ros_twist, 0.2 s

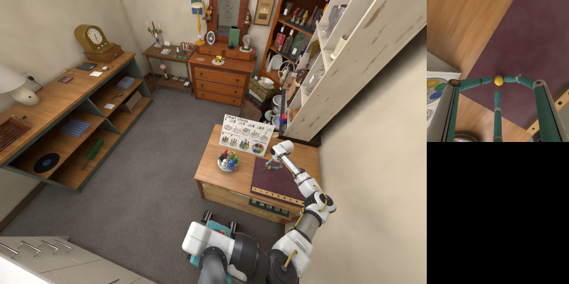R 668 -243 867, 0 0 -100, -99 -15 0, 34, tips 0 -23 200, 21 12 199, -20 11 200. Base. Camera 48 18 1957, 51 20 -84, 37 -93 0

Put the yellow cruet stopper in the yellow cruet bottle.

twist: {linear: {x: -0.006, y: 0.001, z: -0.006}, angular: {x: -0.03, y: -0.01, z: -1.54}}
gripper: {position: 0.035}
thumb: {thumb_x: 0.000, thumb_y: 0.000, thumb_z: 0.000}
index: {index_x: 0.000, index_y: 0.000, index_z: 0.000}
middle: {middle_x: 0.000, middle_y: 0.000, middle_z: 0.000}
cmd_vel: {linear: {x: 0.000, y: 0.000}, angular: {z: 0.00}}
